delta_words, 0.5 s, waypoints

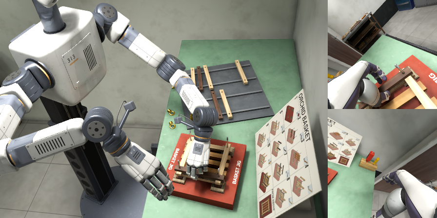R -132 770 511, 0 100 0, 87 0 -50, 96, tips 15 -12 123, 21 106 124, 4 106 125, -13 107 122, -28 104 102. L -14 1086 750, 1 100 -1, 38 1 92, 25, tips 15 -27 125, 24 -67 125, 6 -67 125, -10 -41 61, -22 -40 55. Base. Camera 1198, -9 70 71, 99 12 0

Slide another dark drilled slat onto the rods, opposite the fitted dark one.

R right 1 L left 5 up 62 away 74 cw 5 open 1t500499500i500499500m501499500r500500504l501501504 B500499500
